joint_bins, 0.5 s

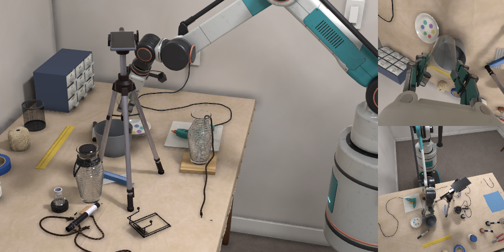R joints 6 51 129 -13 66 -13, 851 -137 194, 39 -24 -89, -10 95 -30, 69. Torso joints 142. Camera 300 1512 1017, 17 -87 -47, -98 -21 3

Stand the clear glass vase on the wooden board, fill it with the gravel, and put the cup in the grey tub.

136 138 128 168 101 147 127 128
